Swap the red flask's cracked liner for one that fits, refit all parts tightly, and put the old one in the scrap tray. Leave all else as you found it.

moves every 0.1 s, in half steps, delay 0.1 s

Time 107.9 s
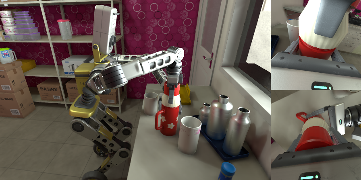C526 R541597427500600500515500599088e479554393 L540615421486516402401500514088e518581536

R498490501
hold
hold
hold
R500478500
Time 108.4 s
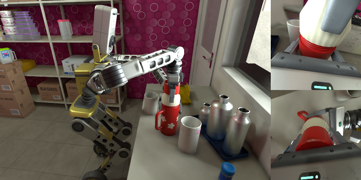C526 R541596427500600500515500599088e479554393 L541615421486515402401500514088e518582536

R500456500
R500432500e504480516
R500418500500502500500e507476521
R497424493500510500500
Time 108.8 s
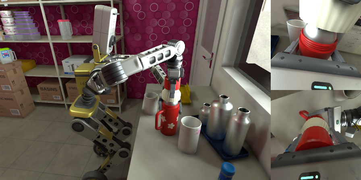C526 R541584427500600500516500599088e480550396 L541615421486515402401500514088e518582536

R492442482500524500500
R482470453500554500500e469482494
R471492427500584500500e448484481
R467512412500602500500e439492474
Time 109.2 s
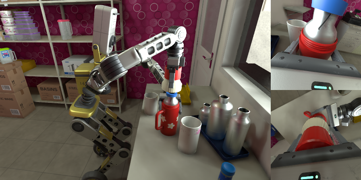C526 R539576420500600500543500590088e474545396 L541615421486515402401500514088e518581536

R465524408498606501500e439500474
R466536410498606501500e445514469
R466546415500602500500
R472562425500588500500
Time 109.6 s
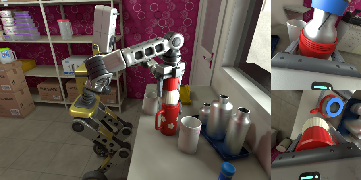C526 R530584399500600500597500526088e462548389 L541615421486516402401500514088e518581536

R477572440498572501500
R484580457497554499500
R487582469499538498500
R491584480500522500500
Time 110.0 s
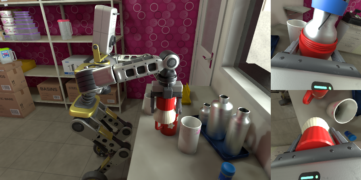C526 R527598389500600500599500486088e456558382 L541615421486516402401500514088e518581536

R495584489500512500500
R498582496500506500500
R499580498
R500580500
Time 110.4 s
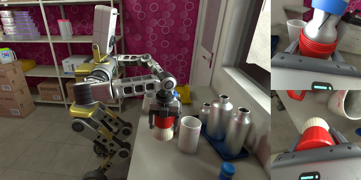C526 R526619387500600500598500478088e454566379 L541615421486516402401500514088e518581536

R498582501e501534491
R498582501e501530493
R500578500e505522496
R500564500e508514499
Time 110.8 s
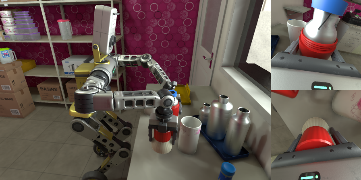C526 R526634387500600500598500478088e455572378 L541615421486516402401500514088e518581536

R500546500e506508499
R500524500e502504499
hold
hold
